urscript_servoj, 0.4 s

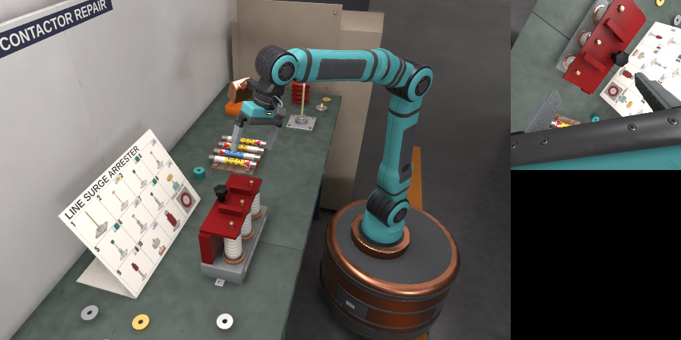R joints -30 2 76 0 83 87, 639 336 317, 28 16 -95, 79 53 32, 110. Camera 642 1196 878, -1 -80 -60, -100 2 -1
servoj([-0.5285, 0.0376, 1.3217, -0.0038, 1.4535, 1.5099])
rq_move(0)

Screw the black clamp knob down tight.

halt
